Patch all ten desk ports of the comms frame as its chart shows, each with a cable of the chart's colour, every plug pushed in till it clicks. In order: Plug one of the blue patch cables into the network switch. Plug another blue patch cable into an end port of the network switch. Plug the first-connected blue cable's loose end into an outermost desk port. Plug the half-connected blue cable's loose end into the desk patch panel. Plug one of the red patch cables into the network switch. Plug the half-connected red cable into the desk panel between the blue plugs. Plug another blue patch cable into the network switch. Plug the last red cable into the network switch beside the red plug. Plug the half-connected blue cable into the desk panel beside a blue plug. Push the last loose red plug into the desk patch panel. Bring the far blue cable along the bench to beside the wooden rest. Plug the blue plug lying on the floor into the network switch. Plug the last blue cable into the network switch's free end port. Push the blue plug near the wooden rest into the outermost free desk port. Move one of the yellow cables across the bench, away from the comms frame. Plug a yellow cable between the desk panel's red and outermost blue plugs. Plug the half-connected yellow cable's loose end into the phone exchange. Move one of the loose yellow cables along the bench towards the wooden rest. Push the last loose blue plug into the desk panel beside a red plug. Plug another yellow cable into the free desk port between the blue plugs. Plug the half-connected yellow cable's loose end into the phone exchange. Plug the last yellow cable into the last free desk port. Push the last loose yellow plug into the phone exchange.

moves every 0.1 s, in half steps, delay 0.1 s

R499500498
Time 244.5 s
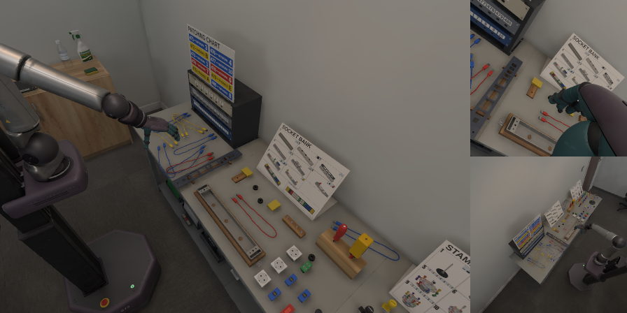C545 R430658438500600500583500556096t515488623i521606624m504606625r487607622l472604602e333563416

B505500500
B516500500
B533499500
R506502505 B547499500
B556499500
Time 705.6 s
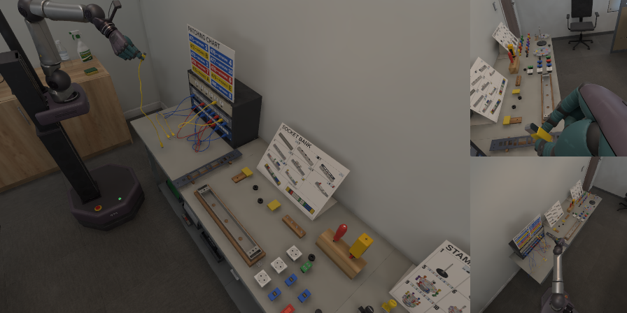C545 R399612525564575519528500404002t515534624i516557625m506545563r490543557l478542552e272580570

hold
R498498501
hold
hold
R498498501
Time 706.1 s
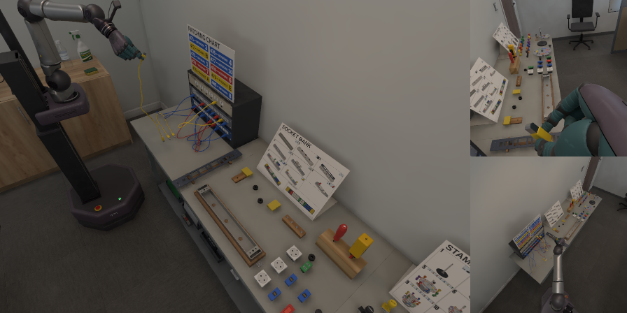C545 R399612525564574519528500404001t515535624i516558625m507544565r490542557l478542552e272580570

R499498502
hold
hold
hold
hold
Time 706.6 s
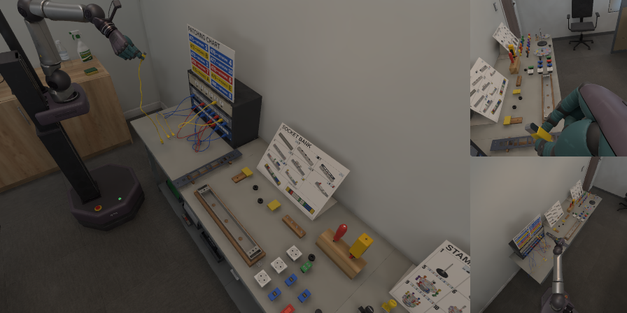C545 R399612526564574519528500404001t515535624i516558625m507544565r490542557l478542552e272580570

hold
hold
hold
hold
hold
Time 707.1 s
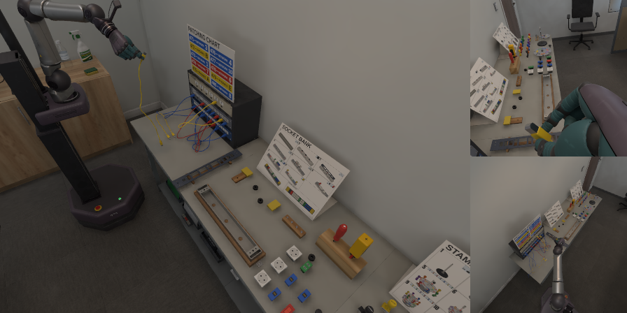C545 R399612526564574519528500404001t515535624i516558625m507544565r490542557l478542552e272580570

hold
hold
hold
hold
hold
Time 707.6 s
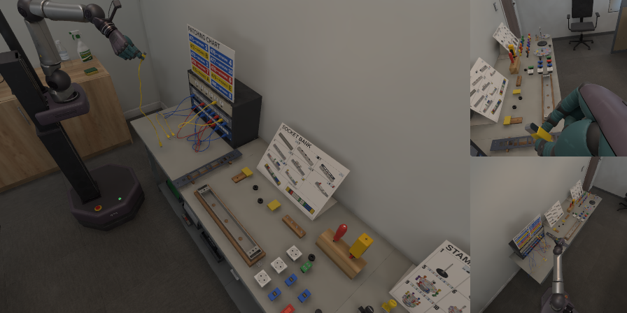C545 R399612526564574519528500404001t515535624i516558625m507544565r490542557l478542552e272580570

hold
hold
hold
Rt502506498r500500501l500500501
hold
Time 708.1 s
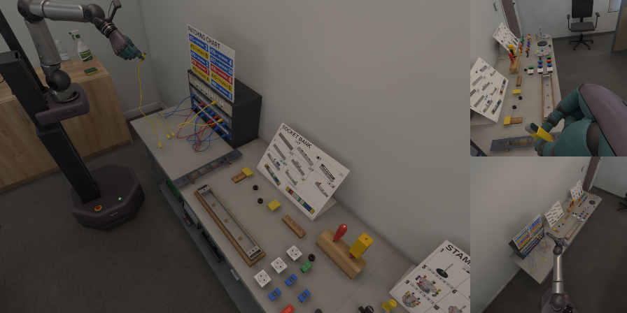C545 R399612526564574519528500404001t515535624i516558625m507544565r490542557l478542552e272580570

hold
hold
hold
hold
hold
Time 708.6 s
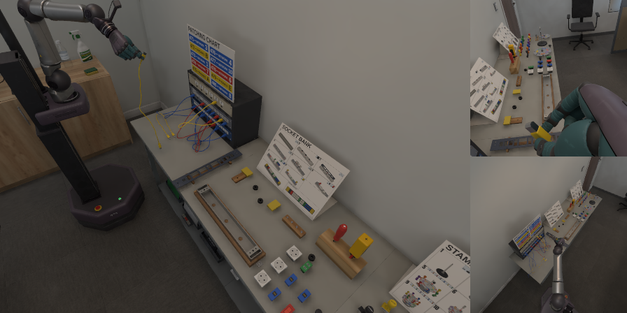C545 R399612526564574519528500404001t516535624i516558625m507544565r490542558l478542553e272580570

hold
hold
hold
Rt500506498
hold
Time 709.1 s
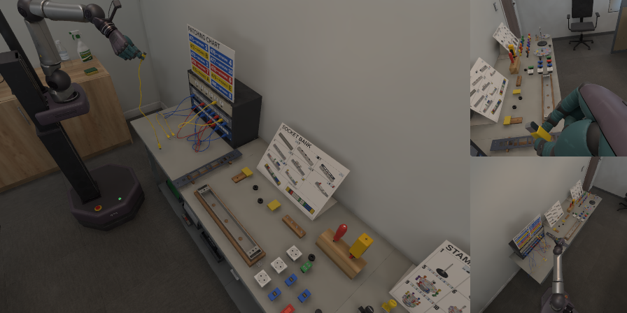C545 R399612526564574519528500404001t516535624i516558625m507544565r490542558l478542553e272580570

hold
hold
hold
hold
hold
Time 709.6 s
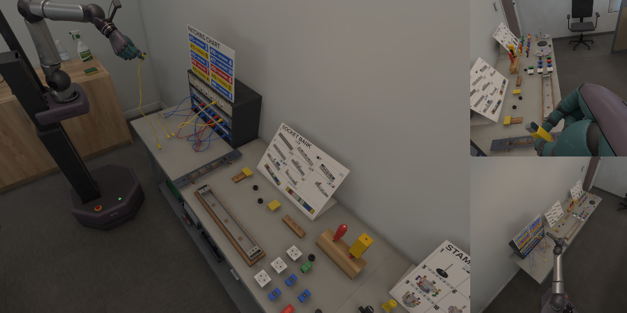C545 R399612526564574519528500404001t516535624i516558625m507544565r490542558l478542553e272580570

hold
hold
hold
hold
hold
hold
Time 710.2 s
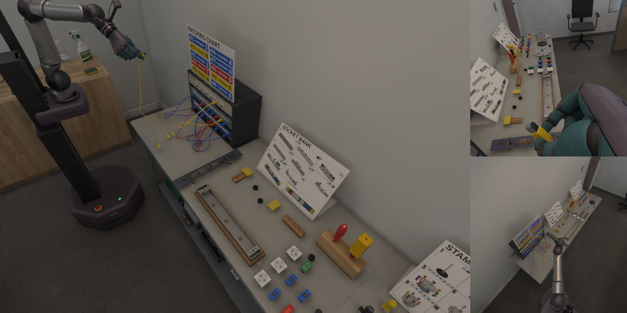C545 R399612526564574519528500404001t516535624i516558625m507544565r490542558l478542553e272580570

hold
R494512508
R490528517
R482548532
R476558547
R467560564500502500500
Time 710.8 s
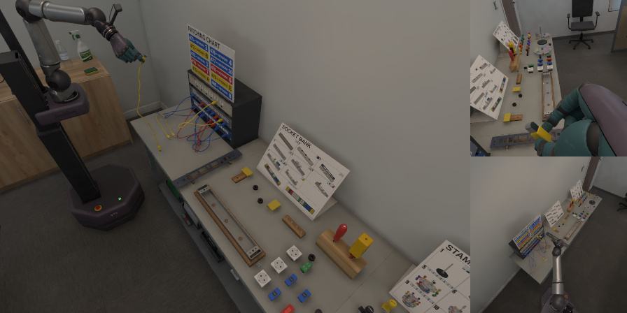C545 R397617529564574519528500404001t516535624i516558625m507544565r490542558l478542553e270580570

R460556576
R452550587500504500500
R451544589500504500500
R451544589500504500500
R452548587500504500500
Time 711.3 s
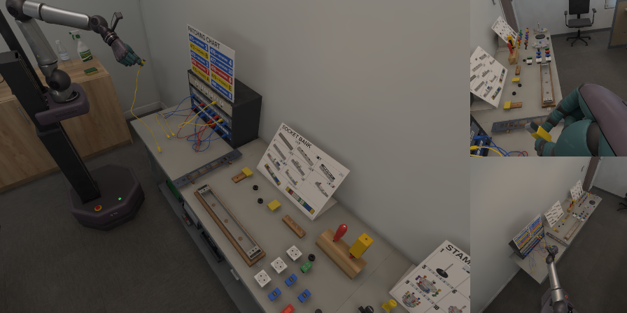C545 R388629546565574517526500403001t516535624i516558625m507544565r490542558l478542553e259580570

R456556584501504502500
R458564579501504502500
R463572573501504502500
R464576571500504500500
R466578570500504500500
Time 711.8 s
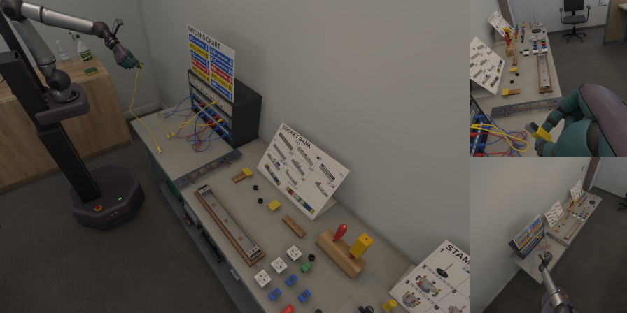C545 R379642564565574515523500403001t516535624i516558625m507544565r490542558l478542553e254580569

R466580568500504500500
R468582568501504502500
R469582565501506502500
R471584565501506502500
R472586562501506502500
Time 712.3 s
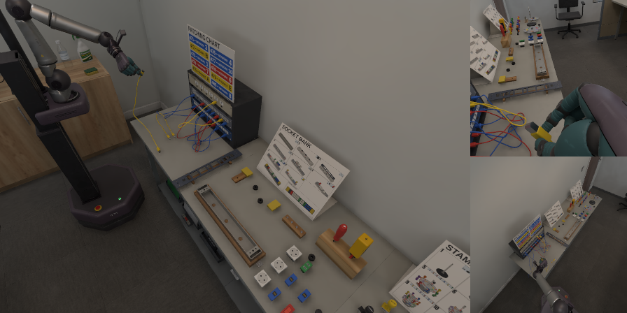C545 R372659579565575512519500402001t516535624i516558625m507544565r490542558l478542553e259580570

R473586556501506502500
R473582552501508504500e573508522
R476574547501508504500
R481566541501506504500
R483556536501504502500
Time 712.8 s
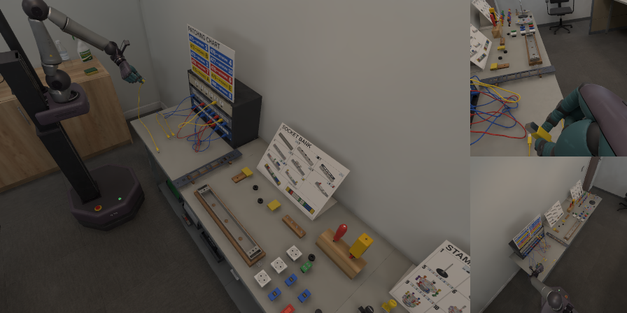C545 R367677590565576509513500401001t516535624i516558625m507544565r490542558l478542553e273581574

R484548530501504502500
R488536522t499506498
R490528517501502502500
R494516508
hold
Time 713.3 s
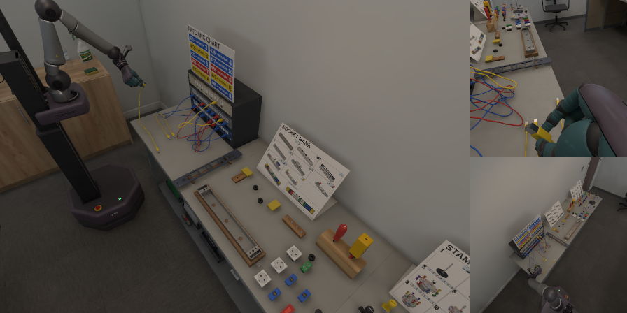C545 R364686596564576507511500401001t515535624i516558625m507544565r490542558l478542553e283583579

hold
hold
hold
Rt502506499
hold
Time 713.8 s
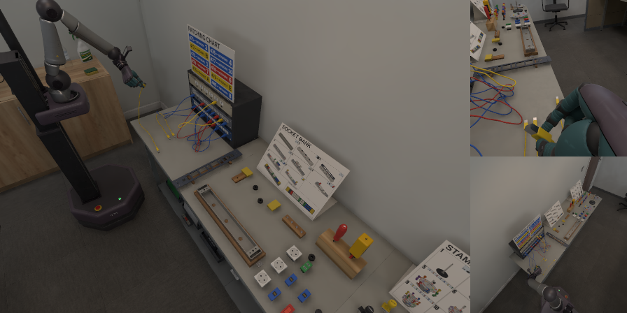C545 R364687597564577507511500401001t515535624i516558625m507544565r490542558l478542553e284583580

R501500496
hold
hold
hold
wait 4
R507504488500504500500
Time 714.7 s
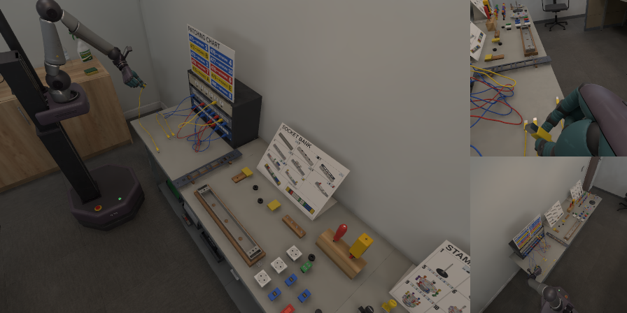C545 R364687596564577507511500401001t516535624i516558625m507544565r490542558l478542553e284583580

R515512475499510502500
R530524454499516504500
R539534441500520506500
R548540428500524506500
R550544423500528506500
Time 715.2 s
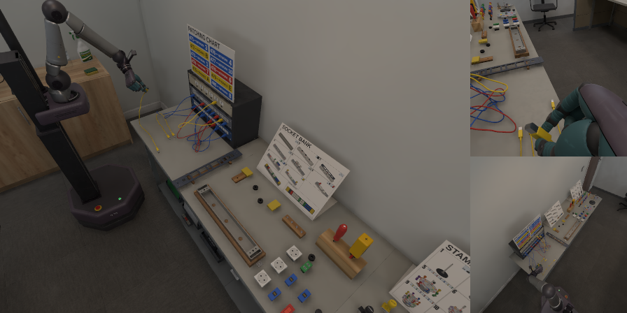C545 R369692589562578501502500400001t516535624i516558625m507544565r490542558l478542553e289585581

R554548420498528507500
R552552422496528507500
R551558425494528508500
R548562428492528509500
R544566431490528509500
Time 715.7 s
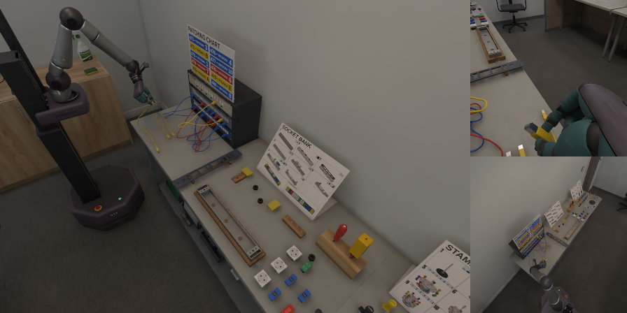C545 R381703572556582486481497402001t516535624i516558625m507544565r490542558l478542553e305593582

R545570433488526510500
R544572435489526512500
R542576436489524512500
R540578438491524511500
R539582443491522513500
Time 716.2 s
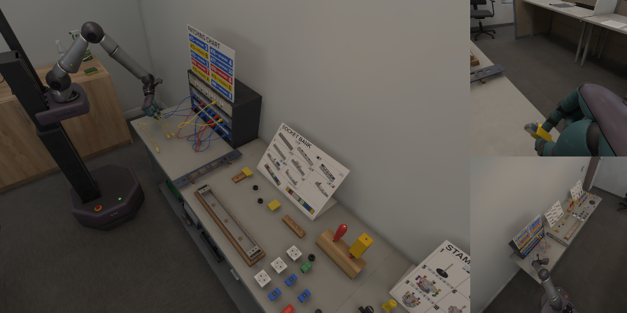C545 R390719557545584470463487408001t516535624i516558625m507544565r490542558l478542553e324608582

R539584447491520513500
R537586449489518514500
R533586455489516514500
R528582461491512511500
R524576468493508510500
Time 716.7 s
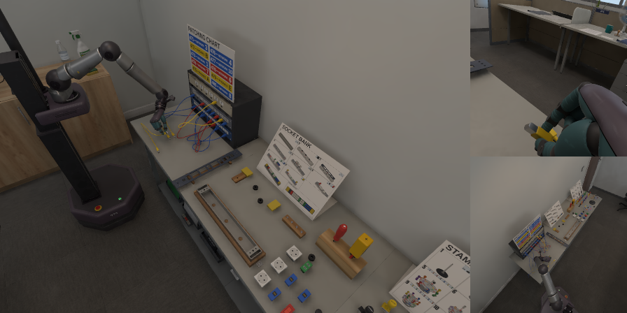C545 R398738546531585458452476416001t516535624i516558625m507544565r490542558l478542553e339630581

R519568474492506509500
R515558479494504508500
R512548484493504506500
R509536487495502506500
R506526492
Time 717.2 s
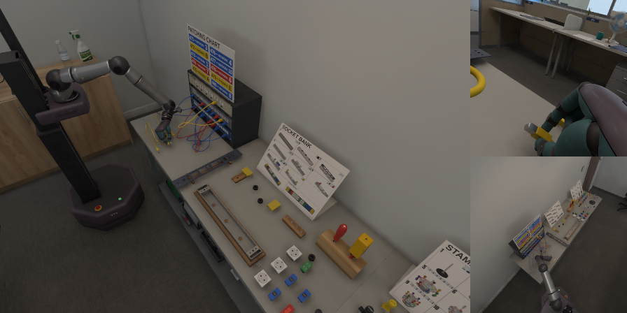C545 R402751540523585452450468420001t516535624i516558625m507544565r490542558l478542553e346649580

R503514495
R499506498
hold
hold
hold
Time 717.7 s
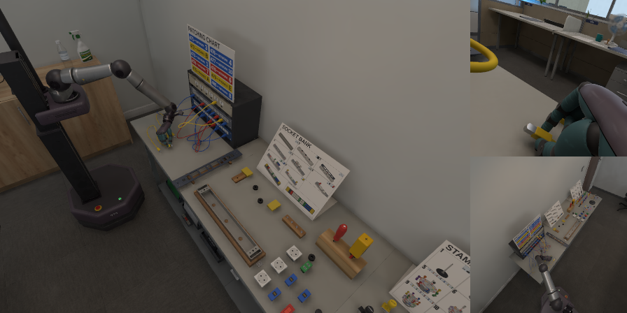C545 R403754539522585451450467420001t516535624i516558625m507544565r490542558l478542553e347654579

hold
hold
R497498503
hold
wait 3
Rt500503499i500497499
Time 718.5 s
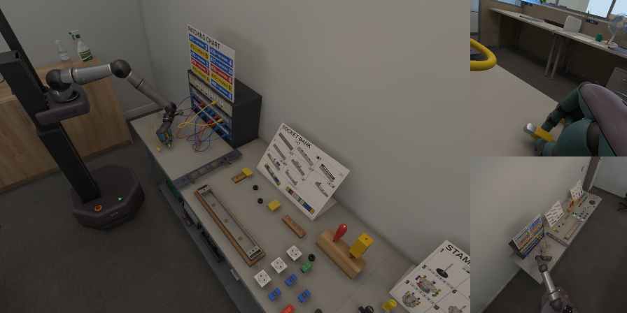C545 R402754540522585452450467420001t516535624i516558625m507544565r490542558l478542553e347653579

Rt500501500i500499500
Rt500498500i500502500
Rt500496500i500504500
Rt500492500i499508500m500500502r500500502l500500501
Ri499507500m500501504l501498503
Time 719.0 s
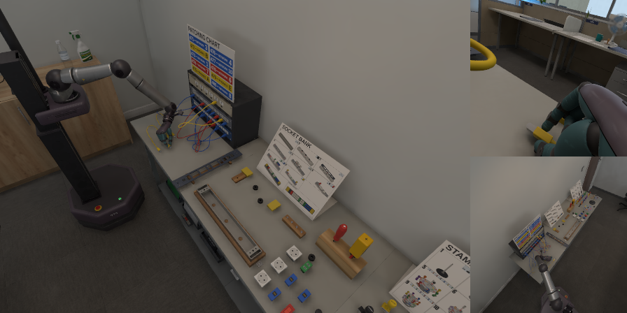C545 R402754540522585452450467420006t515531624i516561625m507544565r490542558l478542553e347653580

Rt500496500m500500504r501497504l500499503
Rm499500504r500498504l501498505
Rr500499505
Rm500500502
R497486503m500500502l500500501
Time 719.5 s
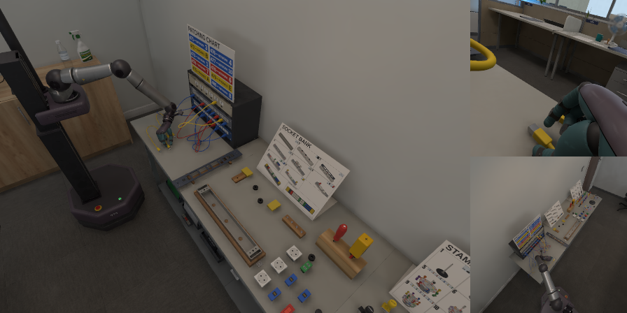C545 R402754540522585451450467420015t515526624i515567625m506544571r490540565l479539559e347653579

R495468510m500500502r500500501
R486442523498498501500m500500502
R474422539497496503500m500500502
R457412554494490508500
R441416567492484515500
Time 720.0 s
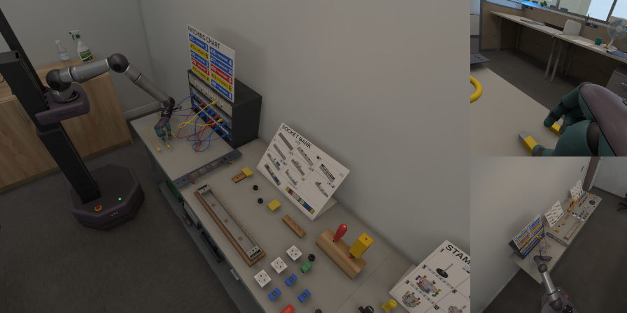C545 R399742545522584451453465419015t515526624i515567625m506544574r490540566l478539559e344642582

R427426578489476520500
R420436584488474522500
R422444590486472523500
R426454595485470525500
R431466597485468527500
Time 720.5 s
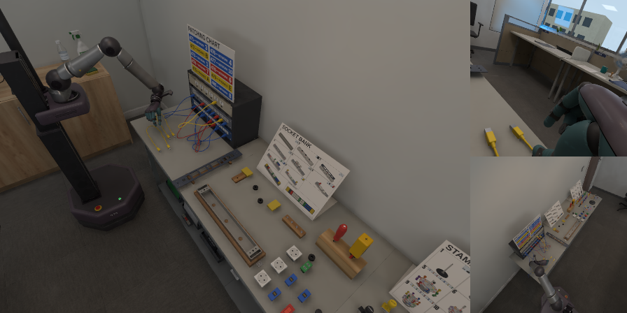C545 R384729562519583448473453416015t515526624i515567625m506544574r490540566l478539559e336628590

R436478600485468527500
R442486600485468525500e469492565
R446494601485468525500e472502567
R451498602485468527500
R454504601485468527500
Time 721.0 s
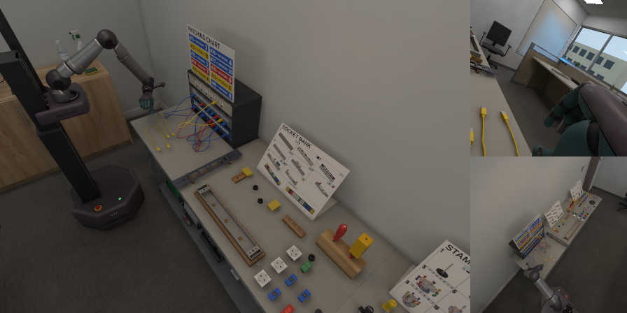C545 R371725583517580443504441419015t515526624i515567625m506544574r490540566l478539559e329624604

R456506600485468527500
R456510600486468525500
R456510600486468525500
R456512600487468527500
R458510600485466527500
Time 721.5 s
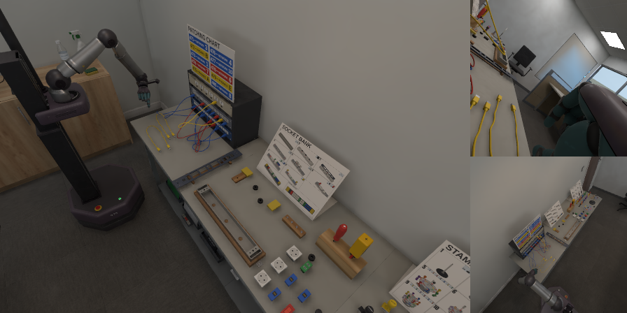C545 R362727605515577438535437431015t515526624i515567625m506544574r490540566l478539559e324627616

R458510600485466527500
R460512597485466525500
R461516595486468525500
R466522589486468525500
R471528586487468527500
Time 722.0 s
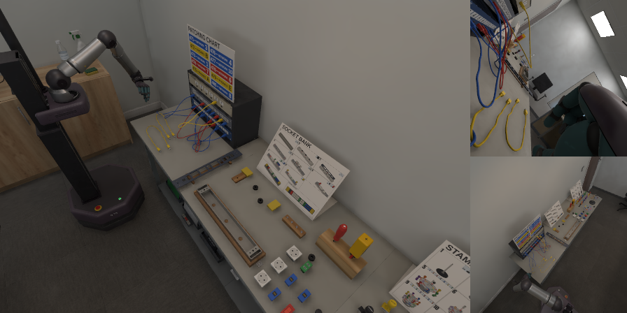C545 R353730627516572433562440450015t515526624i515567625m506544574r490540566l478539559e317632627

R477534578487466527500
R483542572487466527500
R489550564486466525500
R496556557486468525500
R501564552486468525500
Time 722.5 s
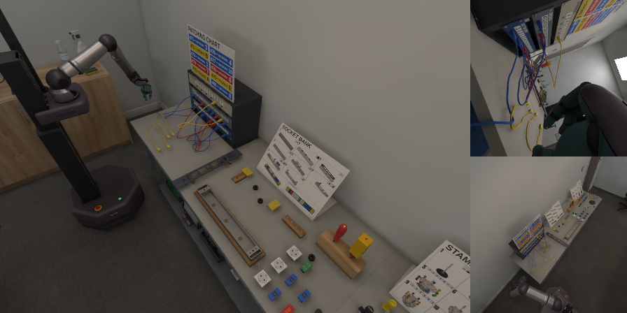C545 R349738644519568430583450474015t515526624i515567625m506544574r490540566l478539559e313641635

R507570544487466527500
R509578539487466527500
R515582535487466527500
R518586532486466525500
R521590529486466525500
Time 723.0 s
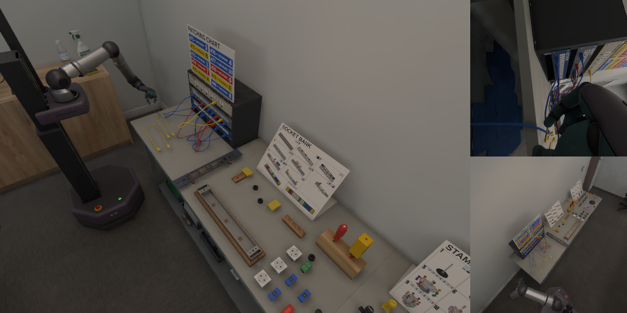C545 R351754653523565427594466500015t515526624i515567625m506544574r490540566l478539559e311652640

R522598525487466527500
R523606520487466527500
R522612512488468524500
R522616504490472522500
R520610496491476519500
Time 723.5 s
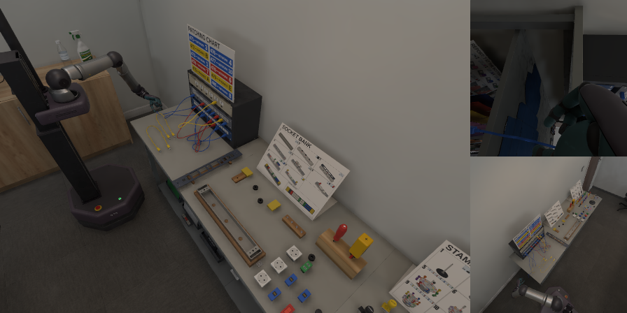C545 R356776658529562427595486526015t515526624i515567625m506544574r490540566l478539559e312668641

R518602491494482514500
R515588487495486512500
R511574488496488509500
R509558489498490507500
R506546492499492504500
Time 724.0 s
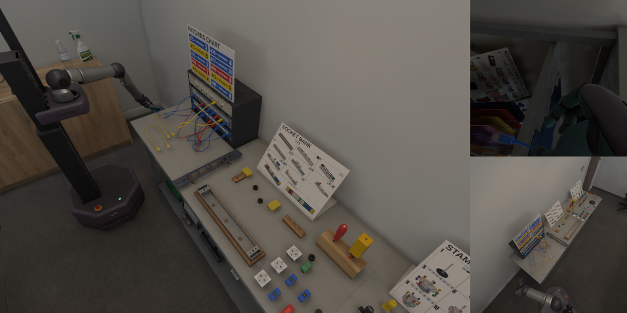C545 R360797657532560427592498538015t515526624i515567625m506544574r490540566l478539559e311685639

R505530494
R503516495501498502500
hold
hold
hold
